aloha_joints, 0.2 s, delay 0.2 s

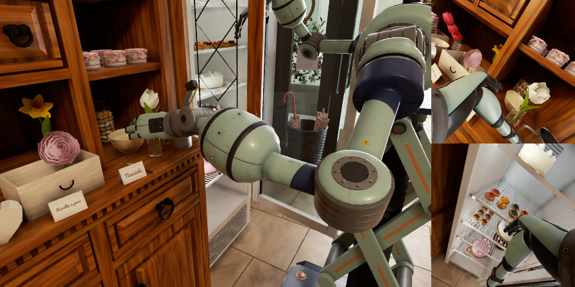R joints 85 23 -35 91 46 -117 37, 605 -177 1283, 0 0 -100, 100 0 0, 96, tips 15 -12 123, 21 106 124, 4 106 125, -13 107 122. L joints -10 62 13 112 50 -30 90, 572 431 1067, 64 -65 -40, -71 -70 0, 96, tips 15 12 123, 21 -106 124, 4 -106 125, -13 -107 122. Torso joints 451. Camera 22 911 1296, 54 -75 -38, -82 -57 -3
[-0.168, 1.083, 0.226, 1.955, 0.872, -0.529, 1.578, 1.00, 0.015, 0.012, 0.123, 0.021, -0.106, 0.124, 0.004, -0.106, 0.125, -0.013, -0.107, 0.122, 1.475, 0.405, -0.608, 1.596, 0.797, -2.050, 0.644, 1.00, 0.015, -0.012, 0.123, 0.021, 0.106, 0.124, 0.004, 0.106, 0.125, -0.013, 0.107, 0.122, 0.451]

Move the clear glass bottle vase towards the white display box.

[-0.167, 1.062, 0.218, 1.949, 0.860, -0.524, 1.583, 1.00, 0.015, 0.012, 0.123, 0.021, -0.106, 0.124, 0.004, -0.106, 0.125, -0.013, -0.107, 0.122, 1.474, 0.405, -0.608, 1.596, 0.797, -2.050, 0.644, 1.00, 0.015, -0.012, 0.123, 0.021, 0.106, 0.124, 0.004, 0.106, 0.125, -0.013, 0.107, 0.122, 0.451]
